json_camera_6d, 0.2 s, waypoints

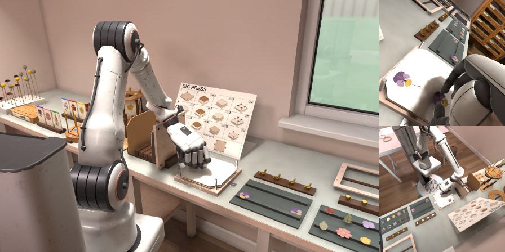R 17 167 1186, 5 93 37, 82 18 -55, 16, tips 24 39 155, 25 91 156, 9 62 99, -14 58 87, -31 56 79. Base. Camera 664, -2 -92 -39
{"arm": {"position": [0.017, 0.167, 1.186], "rotation": [0.576, -0.330, 0.748, 0.816, 0.180, -0.549], "gripper": 0.016, "thumb": [0.024, 0.039, 0.155], "index": [0.025, 0.091, 0.156], "middle": [0.009, 0.062, 0.099], "ring": [-0.014, 0.058, 0.087], "little": [-0.031, 0.056, 0.079]}, "base": [0.000, 0.000, 0.000]}

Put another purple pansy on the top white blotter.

{"arm": {"position": [0.017, 0.177, 1.190], "rotation": [0.575, -0.332, 0.748, 0.817, 0.182, -0.548], "gripper": 0.012, "thumb": [0.024, 0.041, 0.154], "index": [0.025, 0.088, 0.156], "middle": [0.009, 0.062, 0.099], "ring": [-0.014, 0.058, 0.088], "little": [-0.030, 0.056, 0.079]}, "base": [0.000, 0.000, 0.000]}
